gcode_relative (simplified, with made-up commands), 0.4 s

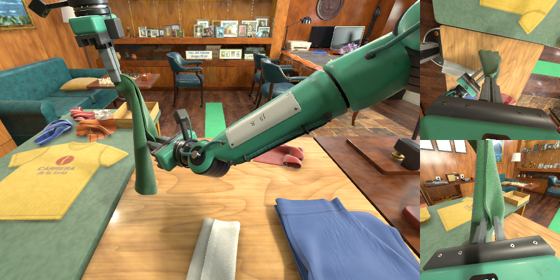R 600 155 1031, 64 74 -21, 77 -62 17, 17. L 612 223 1210, 4 -10 -99, 100 1 4, 3. Base. Head 0 32. Camera 145 1 1325, 85 0 -53, 0 -100 0

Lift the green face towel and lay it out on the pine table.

T1 G91 G1 X0.0 Y0.7 Z-0.1
T2 G91 G1 X0.0 Y0.0 Z0.0 A0.0 B0.0 C0.0 S0.0
